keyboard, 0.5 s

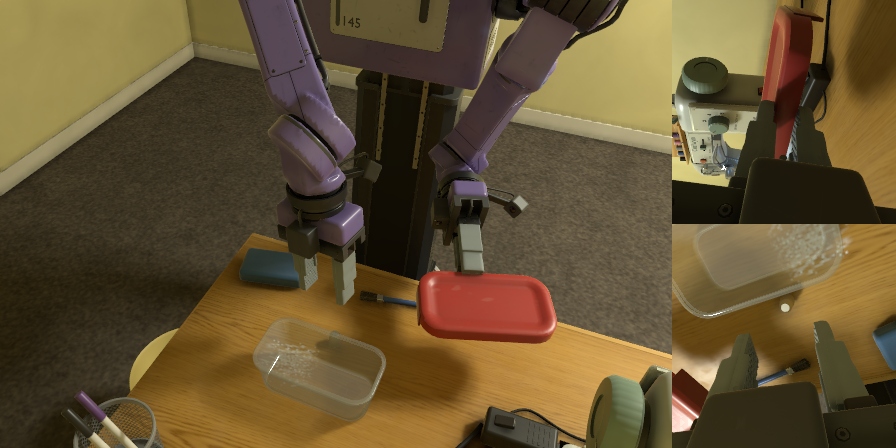R 0 533 496, 9 99 -9, -83 12 54, 46. L 193 541 533, -5 20 -98, 1 98 20, 17. Camera 652, 1 65 76, 100 -2 0

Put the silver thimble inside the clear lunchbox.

R> d6 f53 k2 q5 j5 x3 L> x3
